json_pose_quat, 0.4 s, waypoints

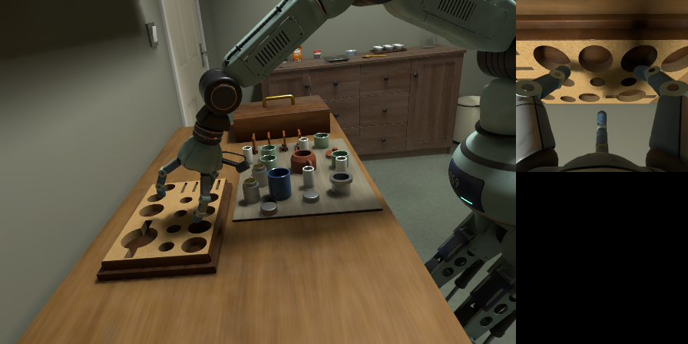R 704 97 75, 41 -2 -91, 49 85 21, 101, tips 0 -59 146, 51 29 147, -51 29 147. Base. Camera 520 782 437, 3 -91 -41, -99 1 -11
{"arm": {"position": [0.704, 0.097, 0.075], "rotation": [0.206, 0.271, 0.939, 0.051], "gripper": 0.101, "thumb": [0.000, -0.059, 0.146], "index": [0.051, 0.029, 0.147], "middle": [-0.051, 0.029, 0.147]}, "base": [0.000, 0.000, 0.000]}

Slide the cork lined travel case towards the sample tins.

{"arm": {"position": [0.698, 0.088, 0.074], "index": [0.051, 0.029, 0.146], "middle": [-0.051, 0.029, 0.146]}}
